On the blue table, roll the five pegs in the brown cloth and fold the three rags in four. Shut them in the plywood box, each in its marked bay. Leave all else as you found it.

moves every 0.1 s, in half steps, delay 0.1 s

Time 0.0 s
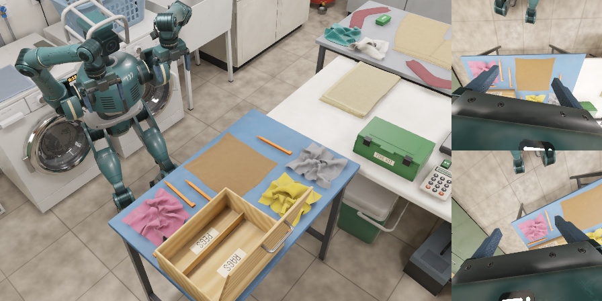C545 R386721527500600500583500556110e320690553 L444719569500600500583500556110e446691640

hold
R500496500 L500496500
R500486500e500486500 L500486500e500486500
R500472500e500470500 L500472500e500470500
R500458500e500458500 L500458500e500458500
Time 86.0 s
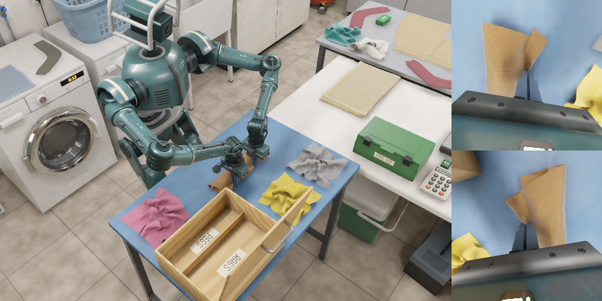C545 R499818515501600501425500566005e438736478 L522819540500600500575500434006e539740609

R506502496496500499504 L506500496499502497504
R504502495 L508500496
R504502493496500499506 L508502494497500497508
R507502492 L509502492
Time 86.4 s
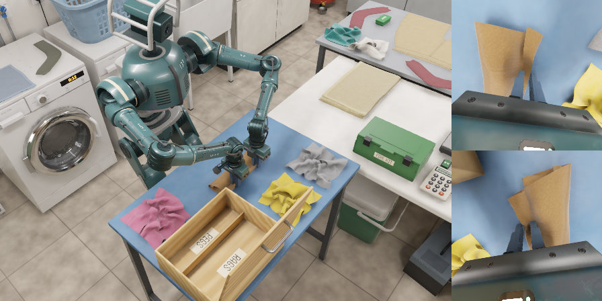C545 R499819513501600498425502566016e438737479 L523819540502600499574498433014e539740609

R510502491499500497500 L509502492
R512502489 L512500489
R513502487 L513500487
R513502487 L513500487
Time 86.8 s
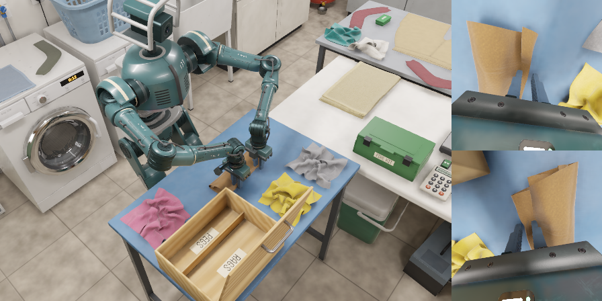C545 R501819512502600497425504566021e439737479 L525819538503600498574497433020e539740608

R513502486 L512502489
R512502489 L511500491
R509502492 L509500492
hold
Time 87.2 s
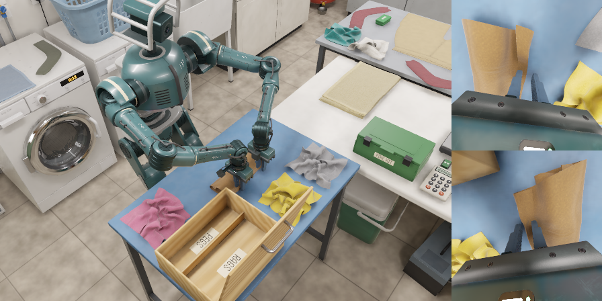C545 R504820509502600497425503566021e440737480 L528819535503600498574497433020e538740606

hold
hold
hold
R500492500 L500492500
R500480500500500500503 L500480500500500500505
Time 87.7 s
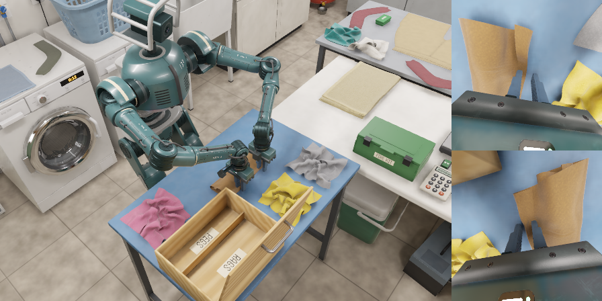C545 R504820509502600497425503566021e440737480 L528819535503600498574497433020e538740606

R497462501501500503500 L496462499
R491448501503500503512e494468492 L489454501500500500516e506472506
R477444505508500509500e488466485 L475460506e504474506
R461448508514500515518 L458476511501498503524
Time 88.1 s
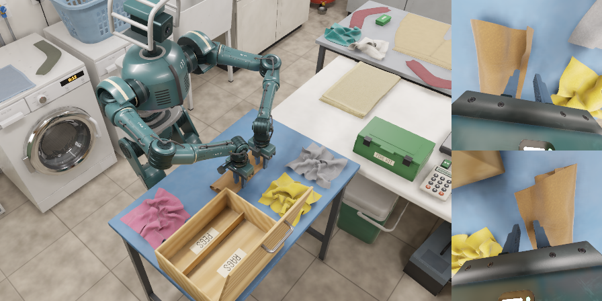C545 R503813509501600498425502566032e439734479 L527812535503600498574497433034e539737607

R449454512520500522500 L443488512
R444456510522500522520 L434494513501498503528
R441458512521500524500 L432498513501498503500
R445460513522500522511 L437500512501498503517
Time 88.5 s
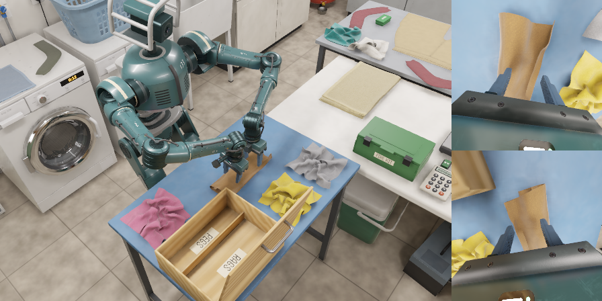C545 R494803511488599510426484566059e434730475 L516809537501600499575498434066e539735607

R458470511517500518500 L452502509
R471482505511500512500 L468502508
R487492502 L486500504
hold
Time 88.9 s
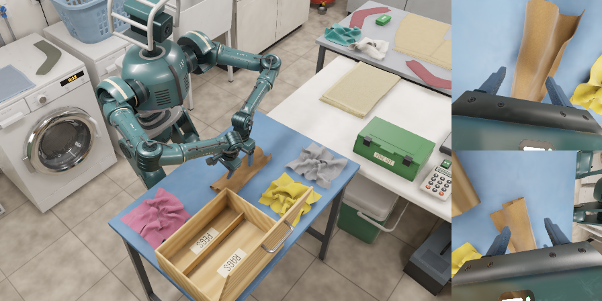C545 R485796513475594522430467563070e430729472 L506809539501600499576499435083e539736605

R500500500 L500500500
L500500500
L500500500502500501497
L503502497
L504506495500500500496
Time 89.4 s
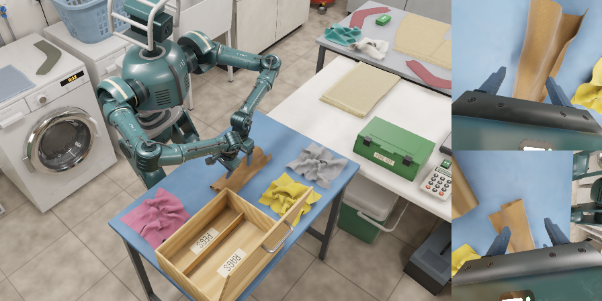C545 R484796513475594522430466563070e430729472 L506809539500600500576500435080e539737605

L504514493500502500500
L503522492
L502526494502502501500e497504490
L501528498e498508495
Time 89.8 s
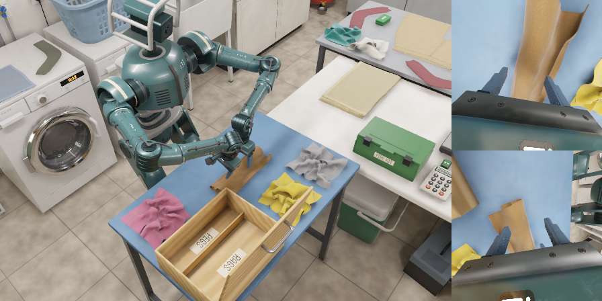C545 R484796513475594522430466563070e430729472 L506811538500600500575500434076e538738603

L500528500e497512497
L500526500
L500520500
L500514500
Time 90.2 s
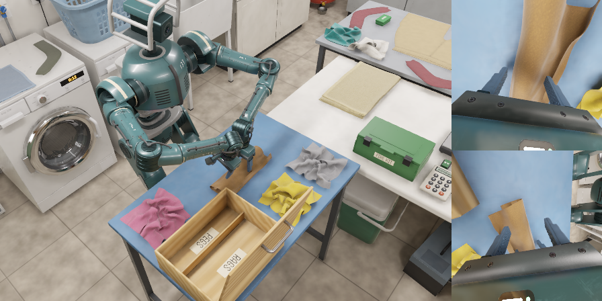C545 R484796513475594522430466563070e430729472 L507817538500600501575501434076e537740602

hold
hold
hold
L500500500500500500494
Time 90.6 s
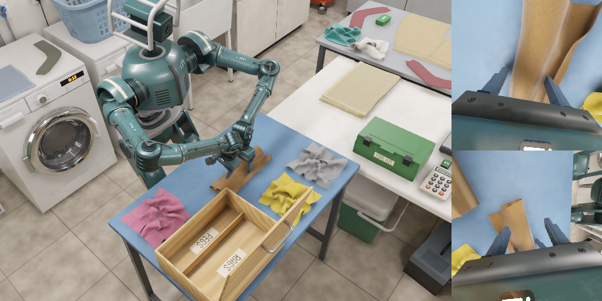C545 R484796513475594522430466563070e430729472 L507819538500600501575501434076e537741602

hold
L500500500500500500494
L500500500500500500494
L500500500500500500494
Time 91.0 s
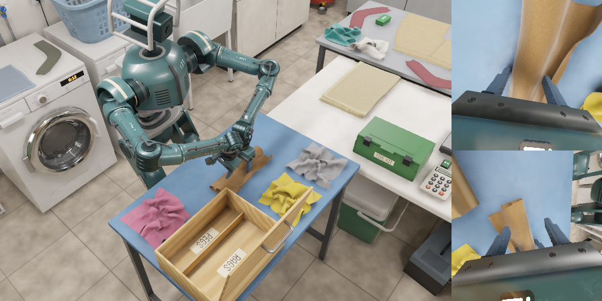C545 R484796513475594522430466563070e430729472 L507819538500600501575501434068e537741602

L500500500500500500494
L500500500500500500494
L500500500500500500494
L500500500500500500494
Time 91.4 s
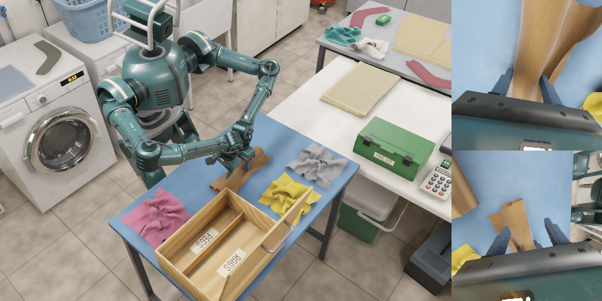C545 R484796513475594522430466563070e430729472 L507819538500600501575501434056e537741602

L500500500500500500494
L500500500500500500494
L500500500500500500494
hold
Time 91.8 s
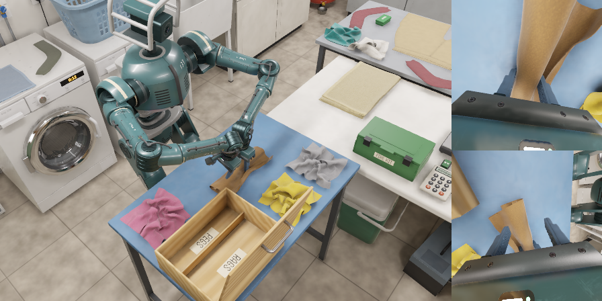C545 R484796513475594522430466563070e430729472 L507819538500600501575501434044e537741602

L500500500500500500494
hold
hold
hold
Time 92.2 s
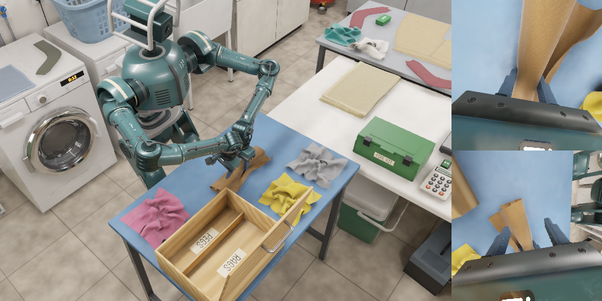C545 R484796513475594522430466563070e430729472 L506818538500600501575501434041e537741602

hold
hold
hold
hold
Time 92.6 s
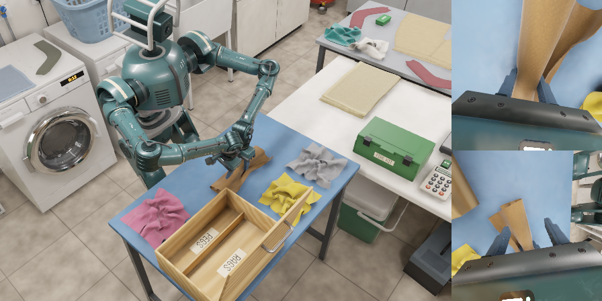C545 R484796513475594522430466563070e430729472 L507818538500600501575501434041e537741602

hold
R503496499 L500498500
R503492499 L500492500
R506484496 L500482500
R506478494 L500472500498500499500
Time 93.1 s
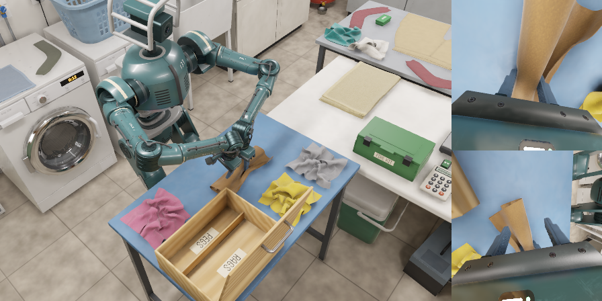C545 R484795512475594522430466563070e430729472 L506818538500600501575501434041e537741602

R508474494501500503500e506484502 L500470500496500499504
R508476496503500503500e508486503 L498474499495500496494
R509482499505500504500e511492506 L496478499491500490500
R509486503506500506503 L491482497488500485494
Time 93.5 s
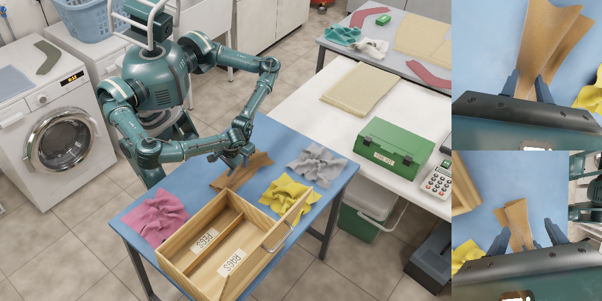C545 R486790511474594523430465562070e431726472 L506812538501600499575499434030e538738603

R509490505506500508500 L488486498485500482500
R508492507508500509500 L487488495483500482494
R508492507508500507500 L488488498482500483500
R511492506508500507500 L488488498482500483494
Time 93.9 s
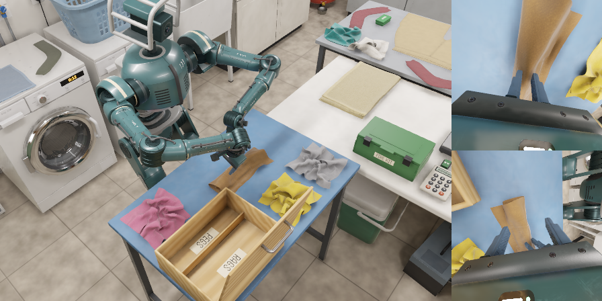C545 R488788512469591527432458561073e434727475 L504809537513599489574483435018e538736603

R511492506508500509500 L488488498483500482500
R507494504506500506500 L491490497488500485496
hold
L500500500499500497497
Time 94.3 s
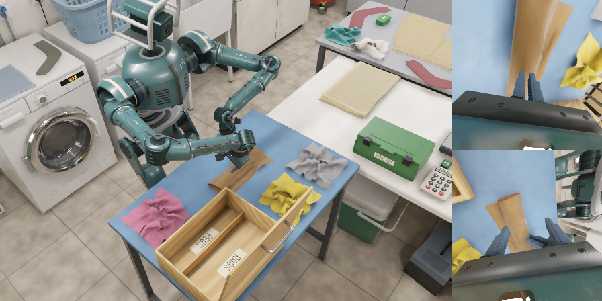C545 R490786513464587532435452558073e437728477 L502807537524594478571467437006e538736602

L500502500500500500500
hold
L500500500500500500500
hold
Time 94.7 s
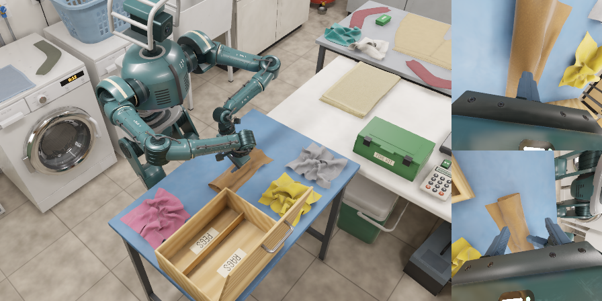C545 R490786513464587533435451558073e437728477 L502807536525594477570466438000e538736602

hold
hold
R500500500500500500508 L502500501500500500508
R498506499497500497500 L505500504501500503500
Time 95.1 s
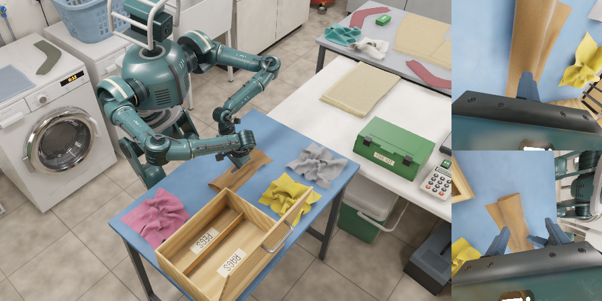C545 R490786513464587532435452558073e437728477 L502806537525594477570466438000e538736602

R494512498494500494508 L509500510503500503523
R491524495489500488500 L519498517508500507500
R488534492485500482503 L528498524511500510528
R484540490481500481500 L533496528511500512500
